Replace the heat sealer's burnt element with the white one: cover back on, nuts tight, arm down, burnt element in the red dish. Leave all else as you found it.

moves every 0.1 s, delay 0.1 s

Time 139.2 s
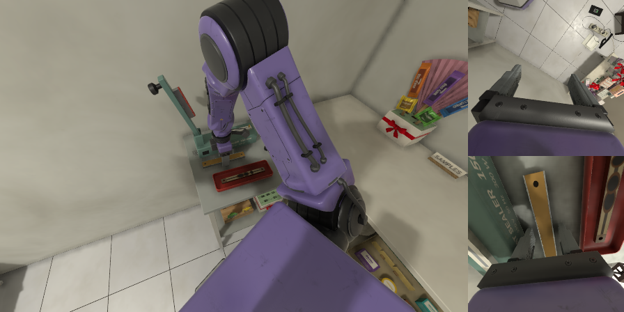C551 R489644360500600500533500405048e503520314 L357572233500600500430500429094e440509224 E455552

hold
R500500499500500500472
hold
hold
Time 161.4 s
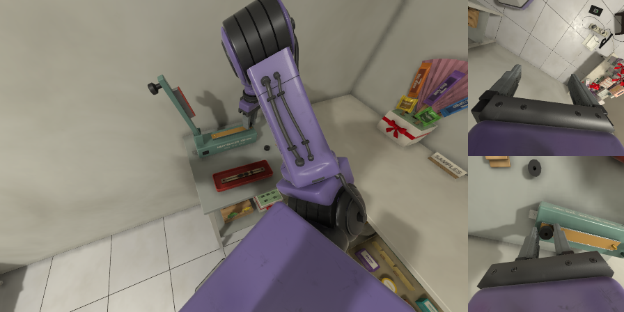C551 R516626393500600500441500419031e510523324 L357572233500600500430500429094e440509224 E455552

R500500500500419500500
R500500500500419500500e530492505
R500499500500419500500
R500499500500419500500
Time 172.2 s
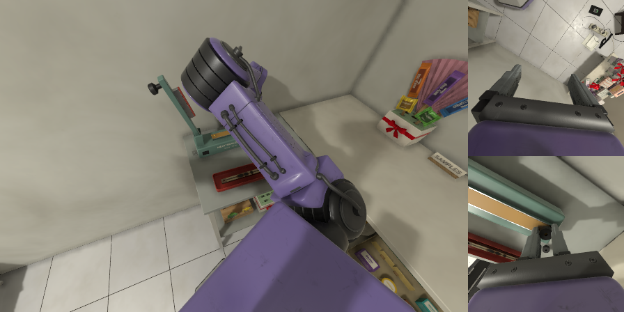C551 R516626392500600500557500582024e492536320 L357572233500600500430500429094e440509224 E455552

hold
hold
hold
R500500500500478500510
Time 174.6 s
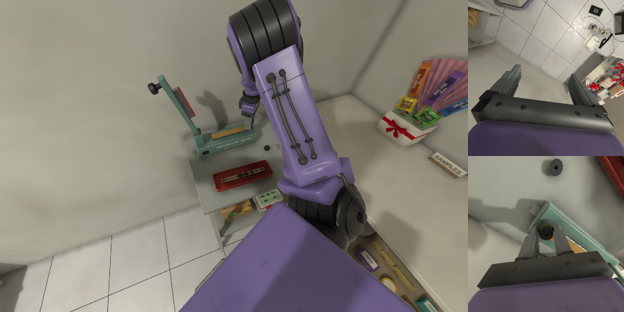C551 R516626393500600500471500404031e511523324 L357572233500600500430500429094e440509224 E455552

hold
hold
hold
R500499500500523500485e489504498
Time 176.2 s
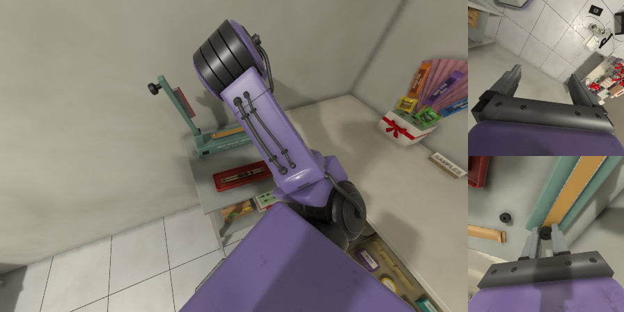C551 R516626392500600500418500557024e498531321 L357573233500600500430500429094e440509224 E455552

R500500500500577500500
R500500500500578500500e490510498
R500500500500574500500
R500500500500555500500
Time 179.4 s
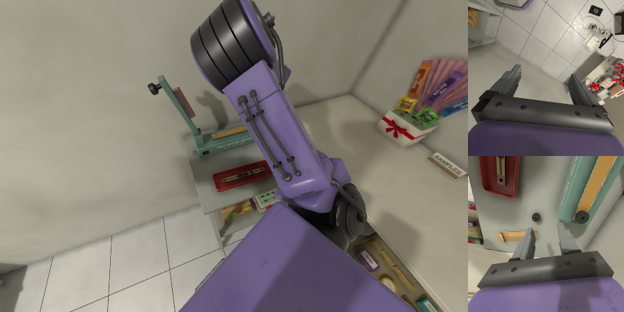C551 R532619379500600500422500563046e501522314 L357573233500600500430500429094e440509224 E455552

R511524490500422500500e525491510
R507527493500427500500e524494513
R504526496500435500500
R502519498500455500500
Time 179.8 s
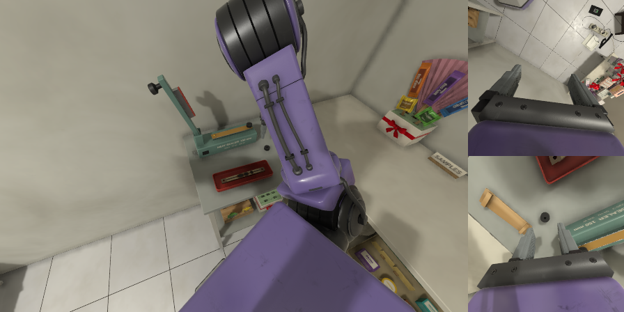C551 R536626375500600500401500484046e509518316 L357572233500600500430500429094e440509224 E455552

R500511500500474500500
hold
hold
hold
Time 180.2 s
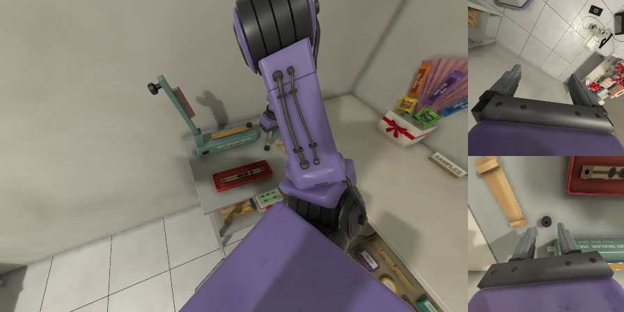C551 R537631375500600499415500447046e513518319 L357572233500600500430500429094e440509224 E455552

hold
R500514499
R500528498
R500535498
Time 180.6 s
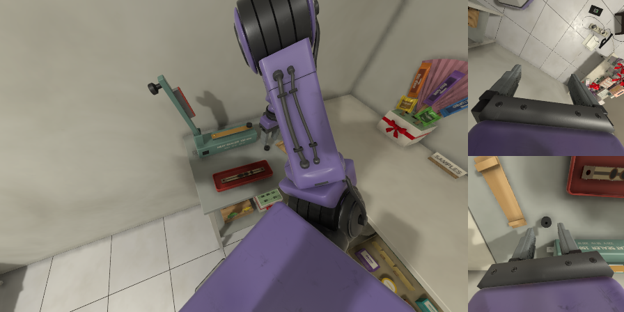C551 R536633375500600500415500447046e513518320 L357572234500600500430500429094e440509224 E455552

R500532499
R500523500
R500516500
hold
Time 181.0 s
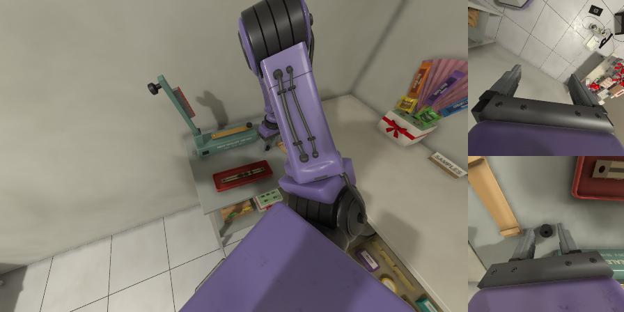C551 R536642375500600499415499447046e515522326 L357572233500600500430500429094e440509224 E455552

hold
hold
hold
hold
R500500499500500500470
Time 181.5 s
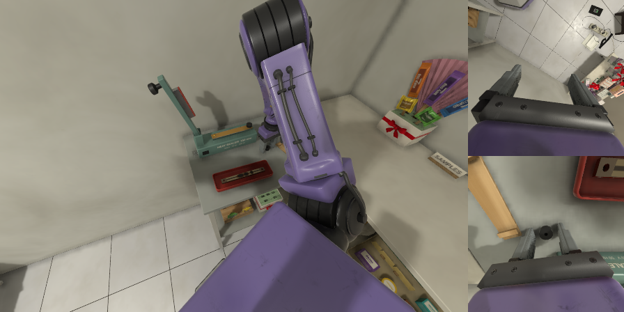C551 R536644375500600500415500447046e515523327 L357572233500600500430500429094e440509224 E455552

hold
hold
hold
R500498500
R500496500
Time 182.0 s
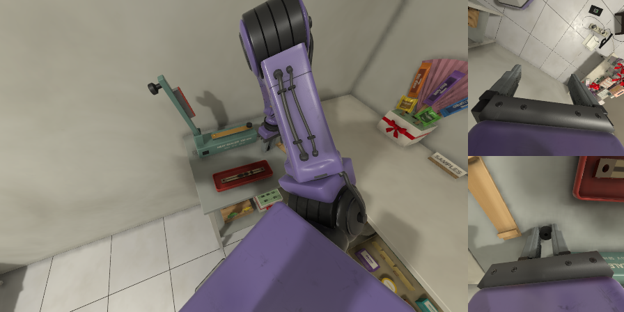C551 R536644375500600500415500447024e515523327 L357572233500600500430500429094e440509224 E455552

R500490500e495497494
R500484500
R500471500500488500500
R500455500500467500500
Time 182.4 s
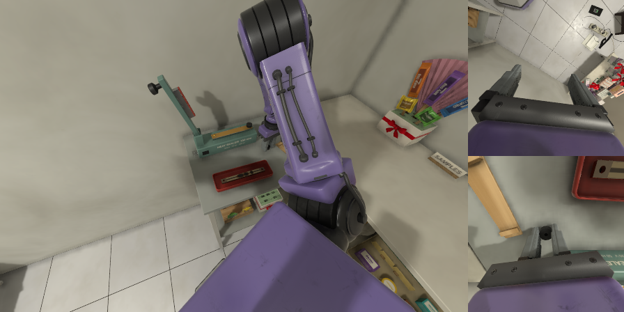C551 R536642375500600500415500447024e514522326 L357572233500600500430500429094e440509224 E455552

R496445500500446500500e513470466
R489442500500432500500e517470464
R476451501500426500500e516475468
R460464503500423500500e514482476
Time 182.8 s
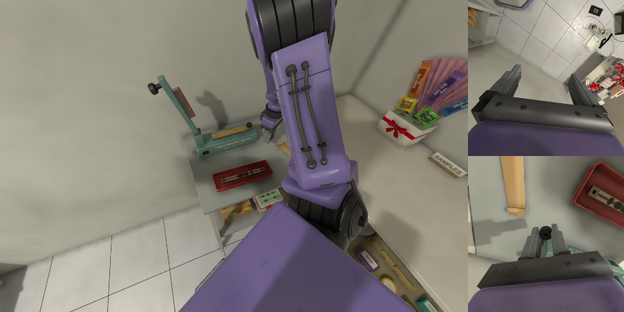C551 R535627375500600500448500415024e517514316 L357572233500600500430500429094e440509224 E455552

R446478504500423500500e510490487
R434489505500422500500
R428494505500422500500
R425497505500422501500
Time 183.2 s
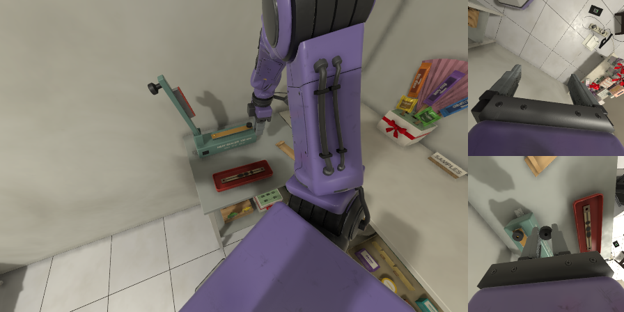C551 R521618376500600499529499404024e521510311 L357572233500600500430500429094e440509224 E455552

R424497504500422501500e501507514
R424498504500422501500e498510518
R428500504500425501500e496513521
R436504504500429501500e497516524
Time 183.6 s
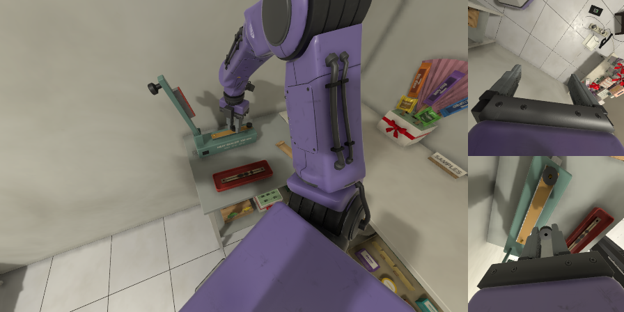C551 R497617377501600500591499459024e521512314 L357572233500600500430500429094e440509224 E455552

R452509503500444501500e497516522
R471514501500465501500e497513517
R487515501e497509511
R496512500500494501500e498506506
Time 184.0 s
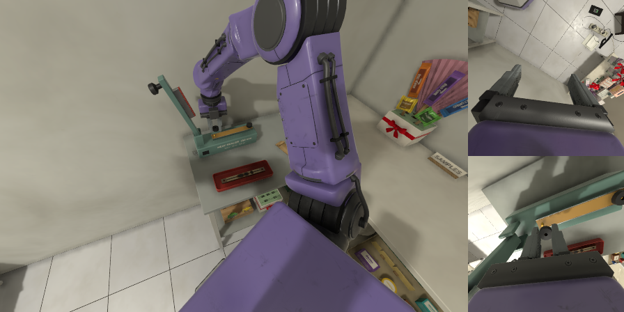C551 R480619378501600500597499523024e520516321 L357573233500600500430500429094e440509224 E455552

R499509500
hold
R500502500
hold
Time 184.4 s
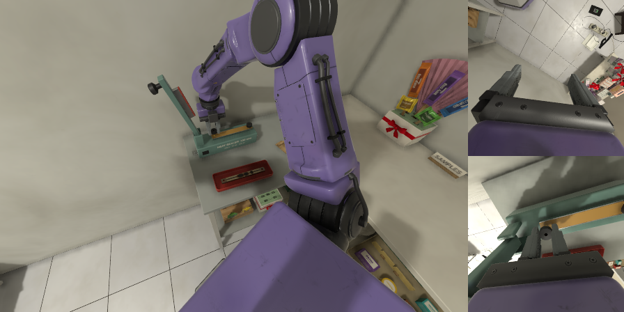C551 R479622378500600500596500528024e519518323 L357572233500600500430500429094e440509224 E455552

hold
R500501499
R500502499
R500505500
R500507500
R500508500
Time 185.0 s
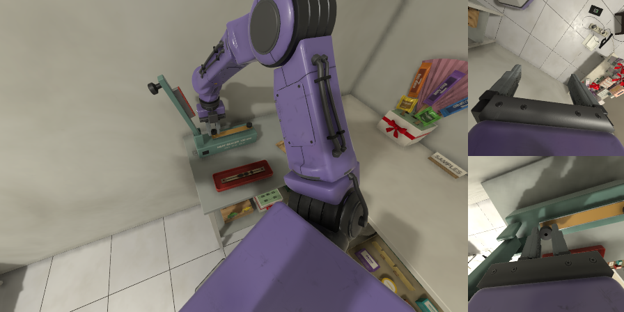C551 R479623378500600500596500528024e519518323 L357572233500600500430500429094e440509224 E455552

R500507500
R501505500
hold
hold
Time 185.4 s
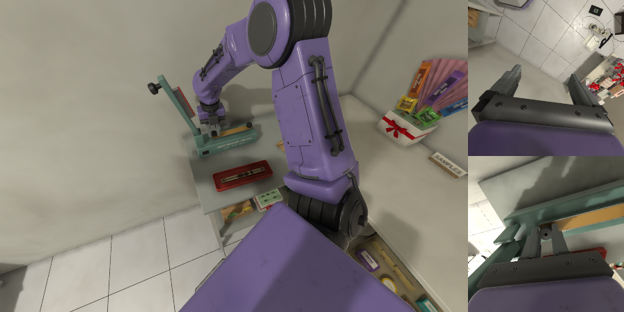C551 R479625378500600500596500528024e518519324 L357572233500600500430500429094e440509224 E455552

hold
R500501499500524500500
R500501499500547500500
R500501499500567500500e472500483
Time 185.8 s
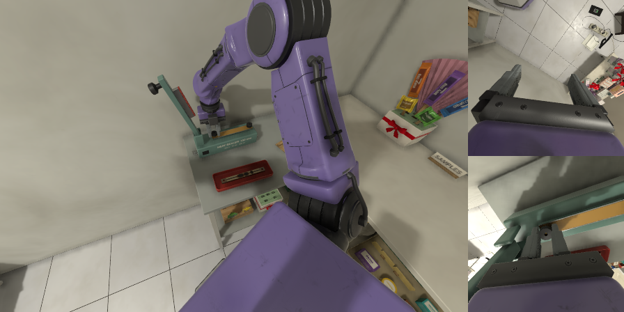C551 R479625378500600500598500518024e518519324 L357572233500600500430500429094e440509224 E455552

R500501499500575500500
R500501499500578500500
R500501499500579500500
R500501499500579500500e470507482
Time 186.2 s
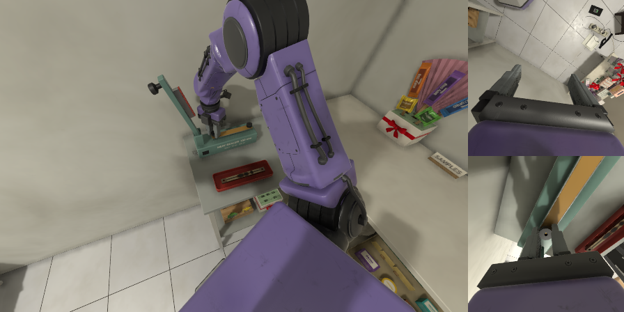C551 R479625378500600500582500443024e510519319 L357572233500600500430500429094e440509224 E455552

R500501499500579500500
R500501499500579500500
R500501499500580500500
R500501500500580500500e475512486
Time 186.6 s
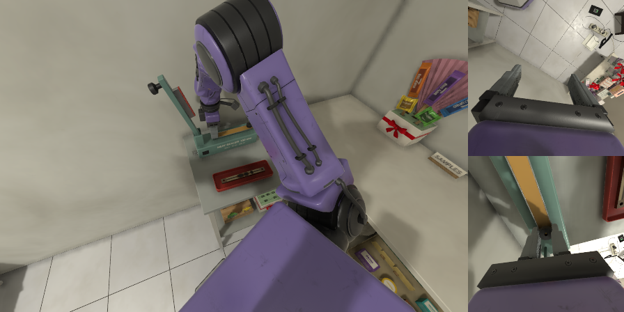C551 R479625378500600500511500401024e502521313 L357572233500600500430500429094e440509224 E455552

R500501500500580500500e480510489
R500501500500579499500e486507492
R500501500500579500500e493504497
R500501500500579500500e498501499
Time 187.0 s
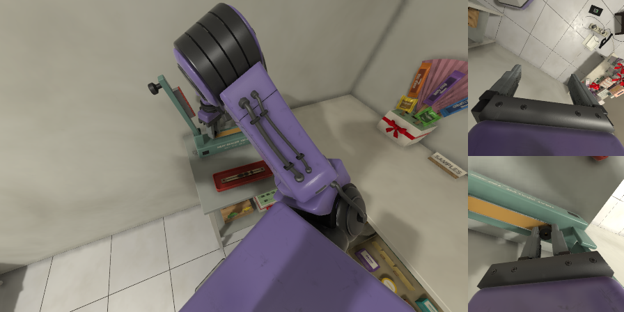C551 R479625378500600500432500427024e495524310 L357572234500600500430500429094e440509224 E455552

R500501500500579500500e499501500
R500501500500579500500e499501500
R500501500500576500500e501500501
R500501500500556500500
